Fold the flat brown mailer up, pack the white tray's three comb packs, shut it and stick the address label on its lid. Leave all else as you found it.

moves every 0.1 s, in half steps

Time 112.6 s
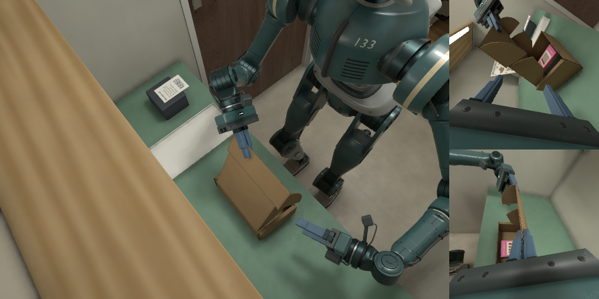C564 R503706337526550417431450448002e501733434 L533726294418527551530595497085e636720312

R542548529480496530500 L506528511495484476500
R540552527478496532500 L506528511495486476500
R536554523478498532500 L507526510495486476500
R535556522478500532500 L507526510497484477500
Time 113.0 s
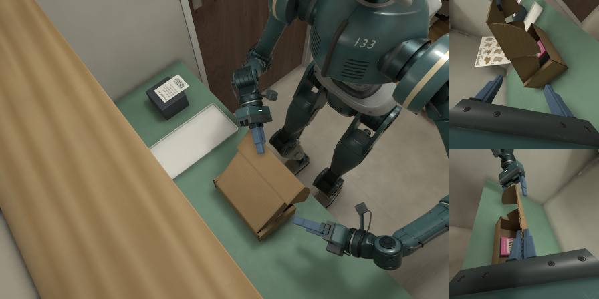C564 R512716344517539409446427458002e514740452 L534732297420544540547588497085e643715311

R532562519478500532500 L509528511497484477500
R529566519478498532500 L510528512495486476500
R524566515478498532500 L509530514495484473500
R522568512478500532500 L507532515495484473500
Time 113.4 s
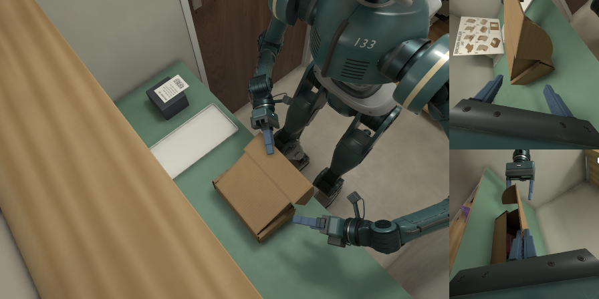C564 R518728348510525404466410474002e524739471 L536738299425559529562578501085e647711310

R519568509478500532500 L505532515494486478500
R514570508478498532500 L502534516495488482500
R510570504477498530500 L493536519498492487500
R506566503480498527500 L488538522
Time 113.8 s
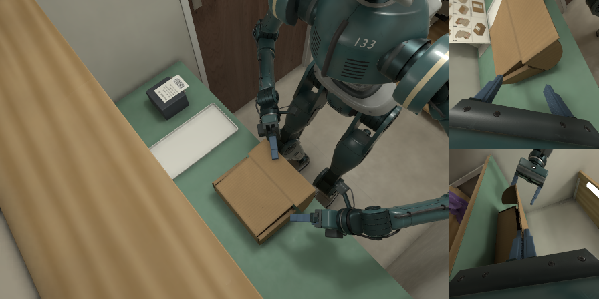C564 R522743350506508400488401491002e518735479 L536745303432570520572569505085e647710309

R501540501489500517500 L481536526500498497500
R499512501497500506500 L478534529
L475528532500500500500
R500500500 L477524530
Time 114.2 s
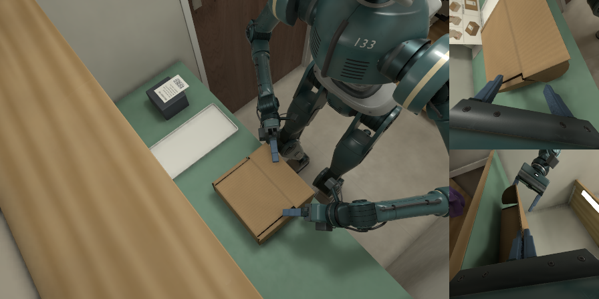C564 R522748350505503400496400497002e513733479 L532753309432571520573568505085e643716312

L485512519
L493504507
hold
hold
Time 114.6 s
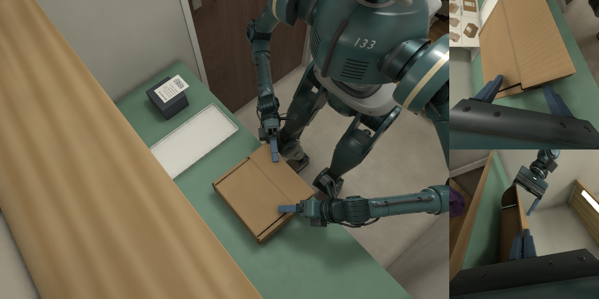C564 R522748350505503400496400497002e514733479 L529754312432571520573568505085e641718313

hold
hold
L506508500
R500502500500500500528 L510514501500502500500
L507516501
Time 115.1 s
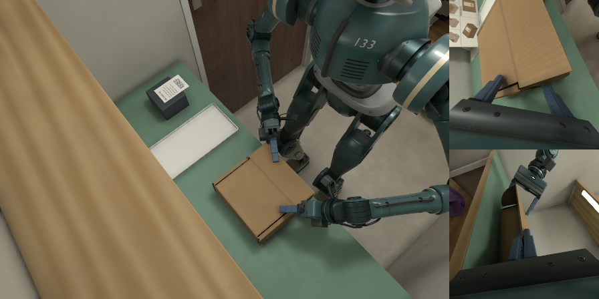C564 R522748350505503400496400497008e514733479 L530756312432571520573568505085e642718313

R499500504 L504516501
R498498528 L501512501
R496498554501500501534
R490498563506496505500
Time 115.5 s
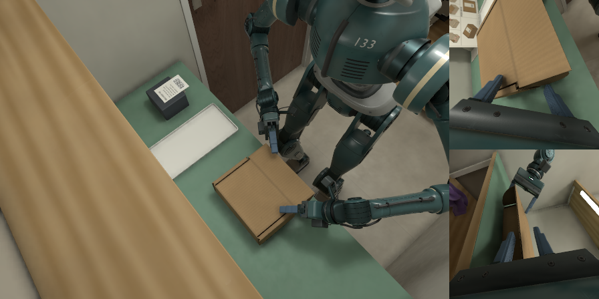C564 R521748358506504400497400496043e512730484 L530757312431570520572569504086e642718314

R486496558507492513500
R476496549516484526500
R467496543525478538500
R459496541528474543500
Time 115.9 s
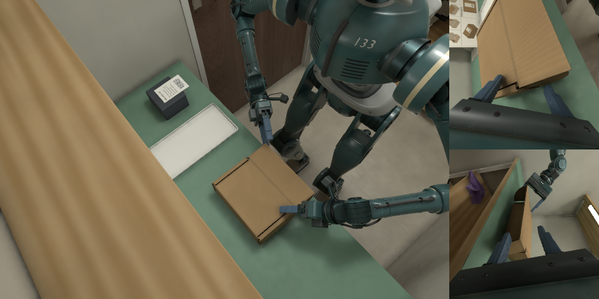C564 R516747369516520403520403483055e500718493 L530757312431570520572570504086e642718314

R457496542530472544500
R457498542531472543500
R459500538529476542500
R464500518522480535500e457438487
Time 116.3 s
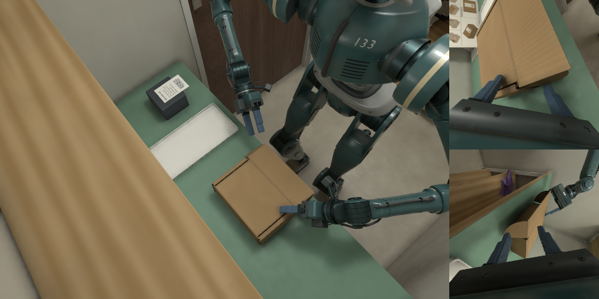C564 R506747377523547414553420471055e480695493 L530757312431570520572570504086e642718314

R474502492516486524500e474480478
R488506464510492512500e483518462
R498510443
R512512440
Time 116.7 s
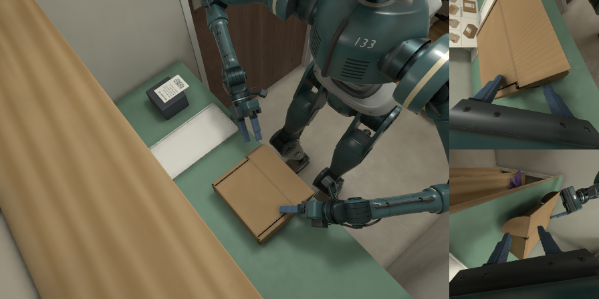C564 R504749369523553419561427469055e476697485 L530757312431570520572570504085e642718314

R521514448
R523514461
R518516473
R511522486
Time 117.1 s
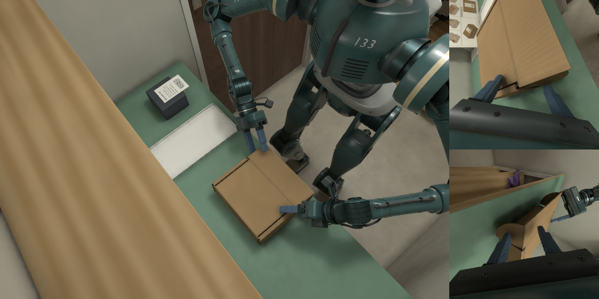C564 R509752361523553419561427469055e478706478 L530757312431570520572570504086e642718314

R504524496
R500516500
hold
hold
hold
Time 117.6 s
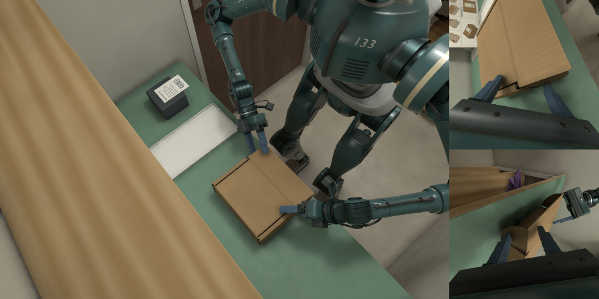C564 R509755361523553419560426469055e479708477 L530757312431570520572570504086e642718314

R500508500496500496500
R500514497491500495500 L501510501503500497500
R499514499
R500508500 L501510501503500497500
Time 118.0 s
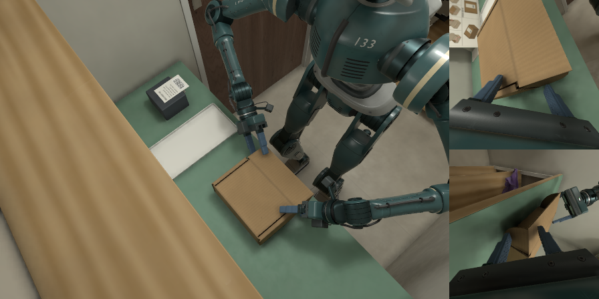C564 R509756361525549416558424473056e479708477 L530757312431569521571570505086e642718314

R500508500
R500510500501500499500 L501510501503500497500
R501510499494500495500 L500510503508500500500
R503510497488498489500 L499510504513500504500
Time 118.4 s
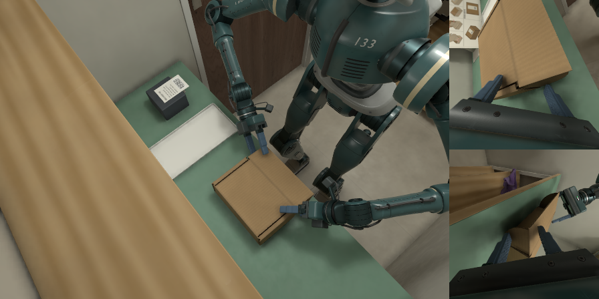C564 R509757361526546415556421475056e479708477 L530757312430567523570571506086e643718314

R503510497487498488500 L499510504516500507500
R501508496486500489500 L499510504516500507500
R503508494491500492500
hold
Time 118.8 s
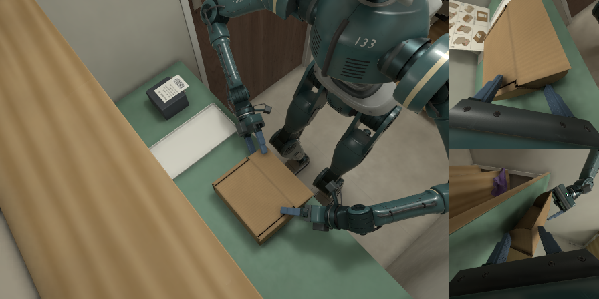C564 R509757361528536411551416482057e475704475 L530757312426561528566575511086e643719316

R504504493507500504500 L499510504498498493500
R504502496516500512500 L500508503494498489500
R503504497519500515500 L502508504490500485500
R500504500519500515500 L501508501488500486500
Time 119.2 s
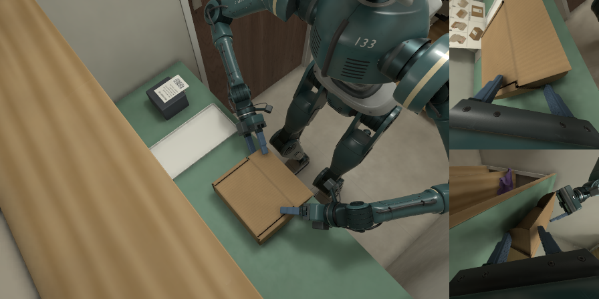C564 R509757361526544414556420476056e479708478 L530757312429566524569572508085e643718314

L501508501493500490500
R499506499506500503500
hold
hold
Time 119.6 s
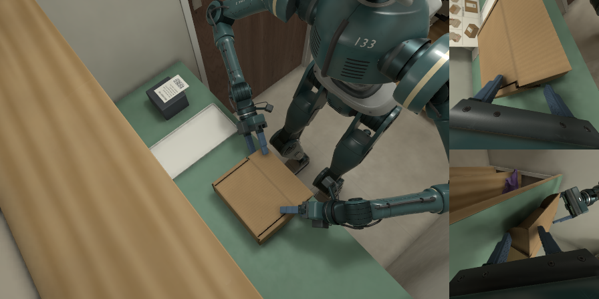C564 R509757361525549416558423472056e480709478 L530757312430569521571570506085e643718314

R500504500
R500502500
hold
R500502500
R500502500501500501500
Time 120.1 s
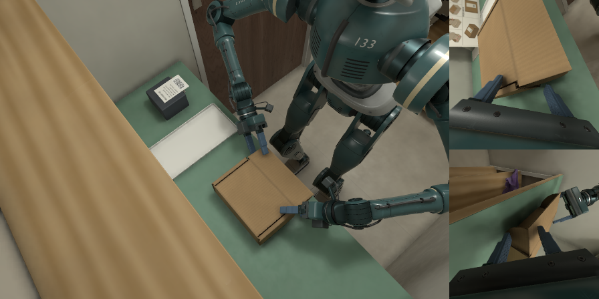C564 R509756361525549417558424472055e480709478 L530757312430569521571570506085e643718314

hold
R499504499
R499508499
R500510500
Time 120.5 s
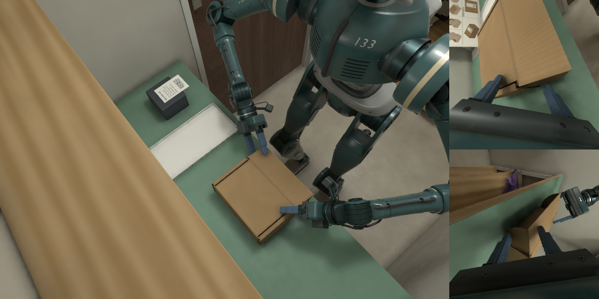C564 R509757361525550417558424472055e480710478 L530757312430569521571570506085e643718314

R500510500
hold
hold
hold
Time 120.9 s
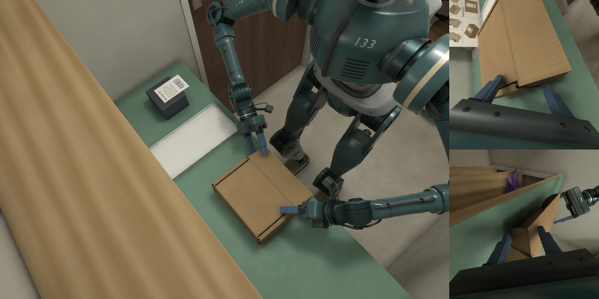C564 R509757361524549417558424472055e480710478 L530757312430569521571570506085e643718314

R500510503509500520500
R497514506517500541500
R492514503521502550500e527538489 L502508504497502492500
R484512499521504553500e519534477 L501508501493502487500
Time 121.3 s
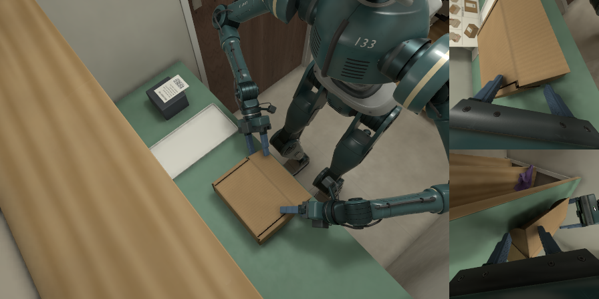C564 R509759362512561421574442466055e485715477 L531757311431570520572569505085e642718314

R482510496520504555500 L501508501490502488500
R480510495520504552500 L501508501490500488500
R479512494517504543500 L503508503494500489500
R479512491512504534500 L503506503
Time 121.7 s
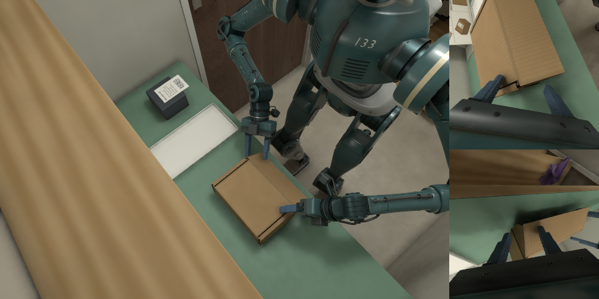C564 R506760361487570430588476460056e488722470 L531756311435575514576565500085e641718313

R484510493508502521500 L506486497
L510460493
L505428491
L496416496500502500460
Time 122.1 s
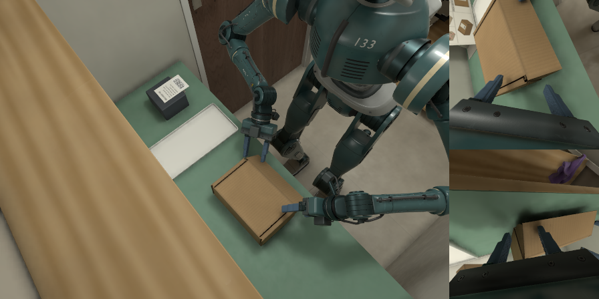C564 R504761360480570432590485459055e489723468 L532751310437576515577564500085e641715310

L463428507503500503460
L433454519506500503460
L412476526507500504460
L403484530506500505460
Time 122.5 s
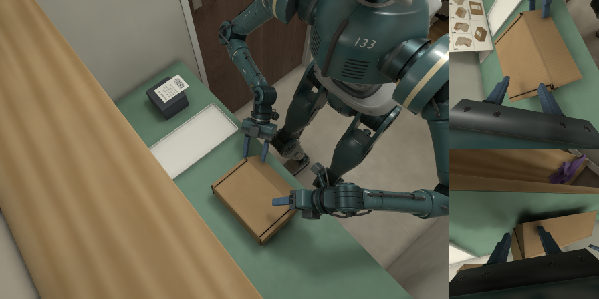C564 R504761360480570432590485459055e489723468 L520737313435574517576565502054e627718307

L399488534506498505460
L403494535506498505460
L409508544504500504464
L418522552
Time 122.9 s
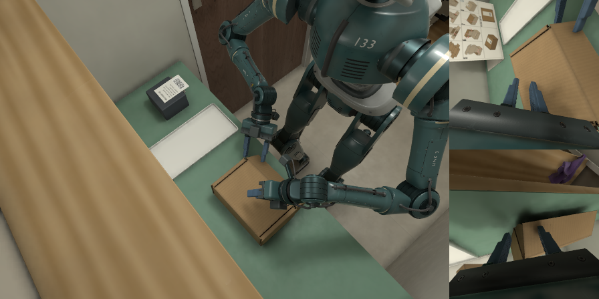C564 R504761360480570432590485459055e489723468 L499736321433571520574568505018e606723310

L425530556
L436534553
L459538535
L478540520501498501500
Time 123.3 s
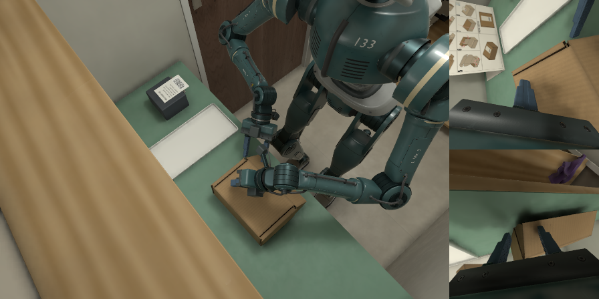C564 R504761360480570432590485459055e489723468 L486742331433571520573568505000e594727317

L492542509e505510510
R497504497 L497538503
R490510493 L500528503
R481516485
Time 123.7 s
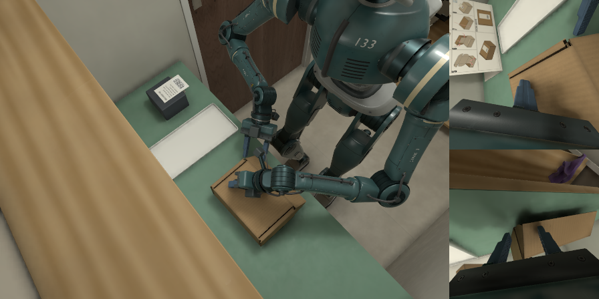C564 R504761360481570432590485459055e489723468 L484748333431570519572570506000e595728319

R474516481
R470514477
R468510475
R465506475
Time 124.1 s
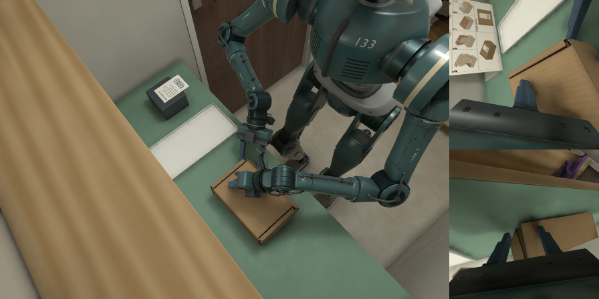C564 R500764357482571432590484459056e488723466 L484748332431569519571570506000e595728319

R465502475
R465498475
R473496482
hold
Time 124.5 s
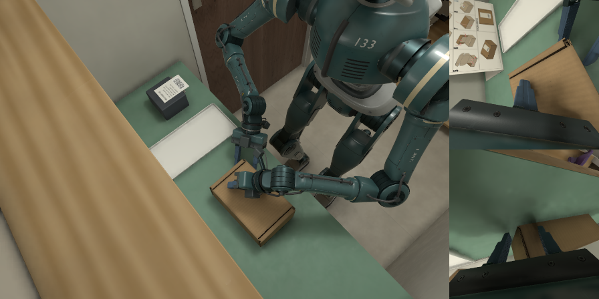C564 R496765354482571432590485460056e486723463 L483748332430569518571570506000e595728319

hold
R505474513496510499460e502498513
R519450532491518492460 L512512508
R512432536484528479460 L518480495500504494500
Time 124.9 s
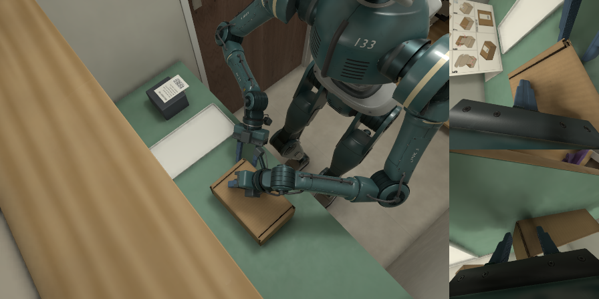C564 R498760357480570432587481455046e487722466 L484748333431569520571570506000e595728319

R491422527477536472504 L525446477497506494500
R482430519475540468500 L536436457489514500500
R486446512475540468500 L552452445480524503500
R489456509472544465500e530516518 L563468430473534505500
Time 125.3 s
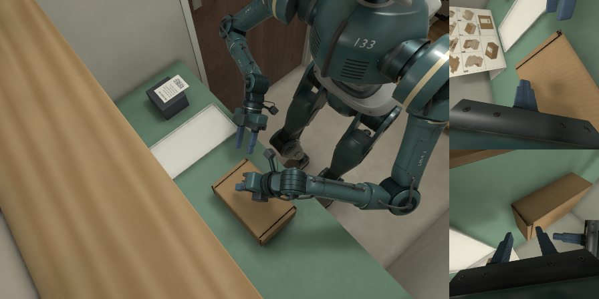C564 R495745361475563426565454439050e491723474 L492737325433571521572569492000e600723311

R492462506471548461500e541526512 L566480425468538505500
R492470503468552456500 L569484422466540507500
R492478503466556454500 L570484423466540507500
R494484503466554457500 L569484425468540505500
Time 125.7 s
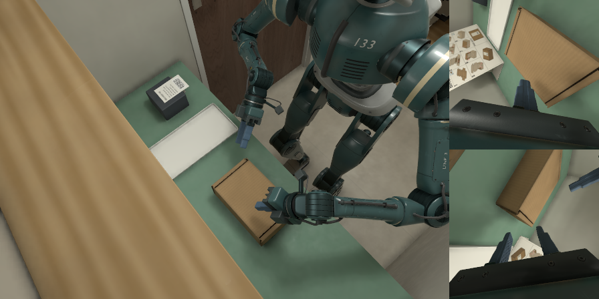C564 R494739362465555424520426436050e503730475 L507733308436574522561566456000e614714301

R496488502468550461500 L562484429469538504500
R496490502469548463500e586536479 L537490455480524503500
R496490502474544464500e579530475 L512498484
R497494503484528476500e550518482
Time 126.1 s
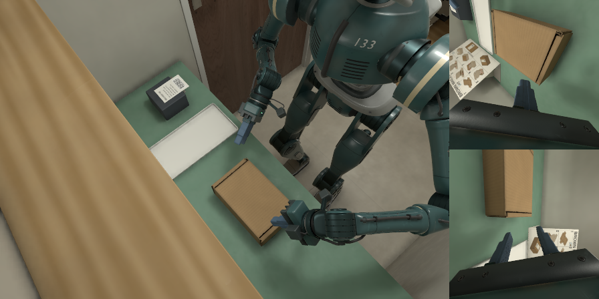C564 R493736363453551428476414455050e521738471 L515731298438575523550560437000e621708298

R499498501
R500500500500502500500
hold
hold
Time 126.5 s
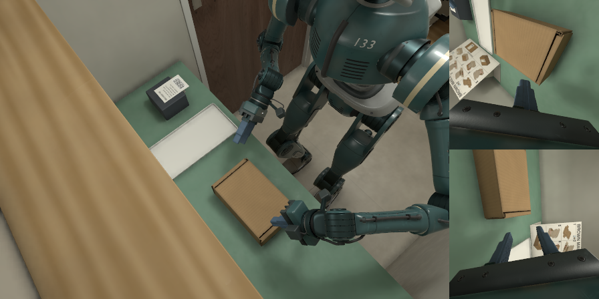C564 R493736363451551429471414458050e524739470 L515731298438575522550560437000e621708298

B499500499
B495500490
L501500501 B487500474
B478501457
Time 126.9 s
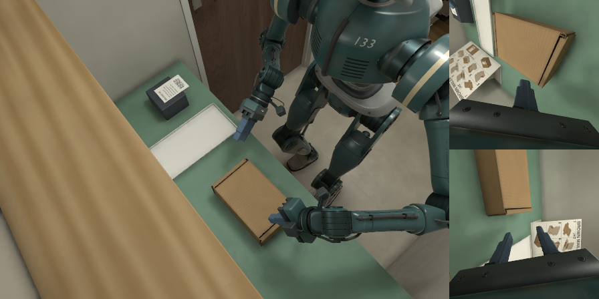C564 R493736365450551430471414459050e527739474 L514731300439575524549560436000e619708298

B472502445
B468502437
B469502438
B472501445
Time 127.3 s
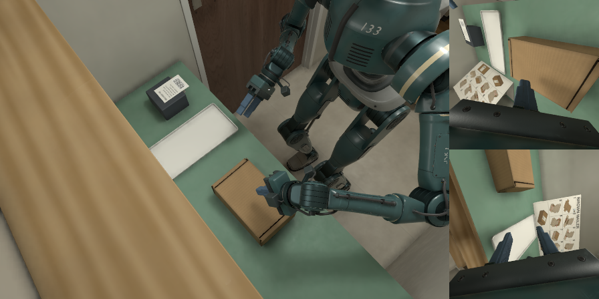C564 R497736392437550441464414465050e549739490 L505731324445576535536559428000e609708301

B479501459
B488501476
hold
hold
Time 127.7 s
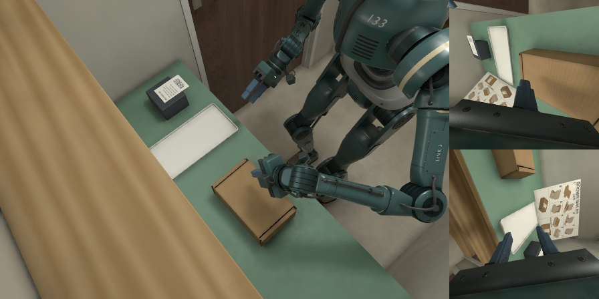C564 R500735403433550446461414468050e561739496 L503731335448576539529559425000e604708303

hold
hold
hold
hold
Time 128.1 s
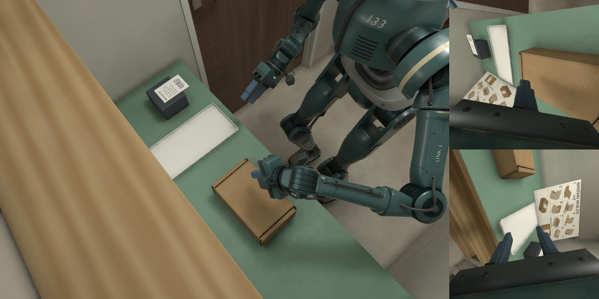C564 R500736402433550446461414468050e560739496 L503731334447575539530559425000e604708303

R473498536 L517504462
R447494574 L533508425500502500500
R437492589e464448598 L541510409
R437492589e465436601 L541512409
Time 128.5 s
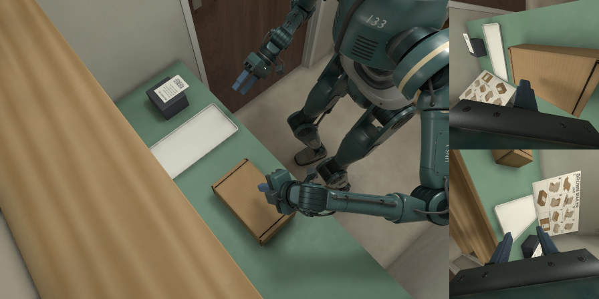C564 R491735415433551446461414468050e556733509 L509732322448575540529560425000e611705300

R438492588e472428596 L539510408500502500500
R438494588e480424589 L539510410
R436494587500498500500 L540510411
R437492585 L539510419498502499500
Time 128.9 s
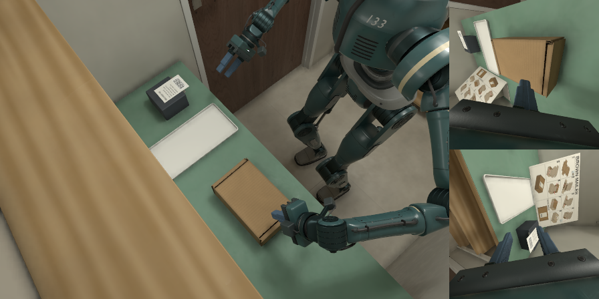C564 R478733434433551445461414468050e550716529 L517735302448575541528560425000e619701298

R436494587 L524506447
R439496581e486412551 L506504483500500500500
R436502564e475428532
R433508540499500502500e466456510 L499500502
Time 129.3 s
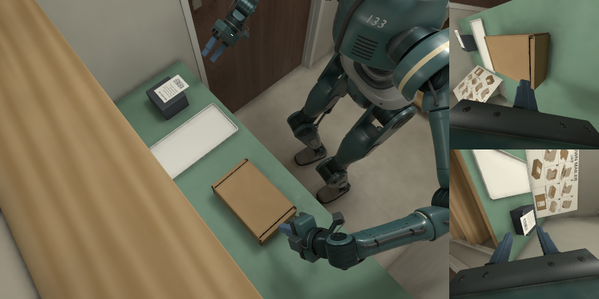C564 R466732449433551445461414468050e546698540 L521735295448575541527560425000e620700298

R430520510
R428532482
R427542459
R432542448
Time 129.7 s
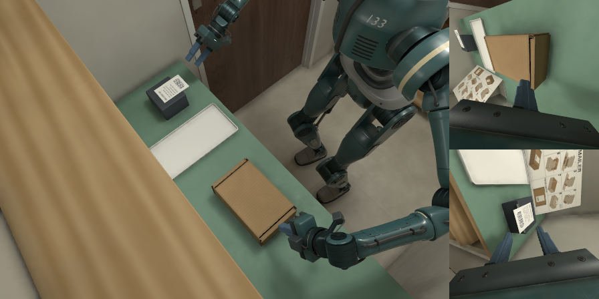C564 R448739448433550445461413469050e536702533 L521735295448575541528560425000e620699298

R459528461
R487510482
hold
hold
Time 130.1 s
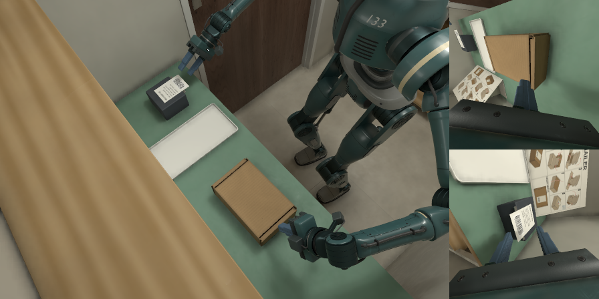C564 R443742443433550445462413468050e532707527 L521735295448575541528560425000e620699298

hold
hold
R501500498
R502500496 L499500497
hold
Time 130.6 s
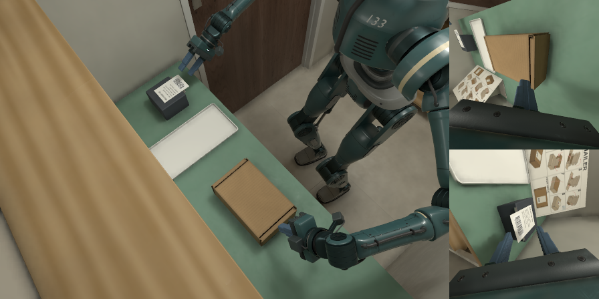C564 R443742443433550445461413468050e532708527 L520735295448575541528560425000e620699298

hold
hold
R491512491500502500500
R481524484
R480524481500502500500
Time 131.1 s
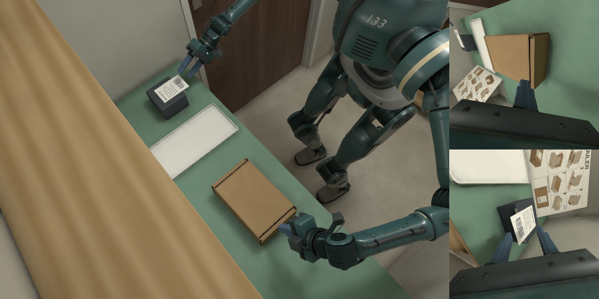C564 R442744441433550445461413469050e531711524 L520735295448575541528560425000e620700298

R481520484
R482516487
R482514487
R488510492
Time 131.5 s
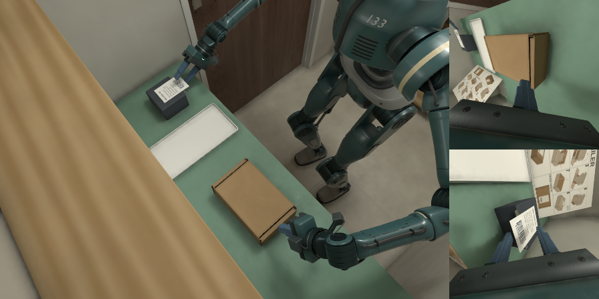C564 R437749438432550446461413469050e529714519 L520735295448575541528560425000e620700298

hold
hold
R502500501500500500460
R500500500500500500460
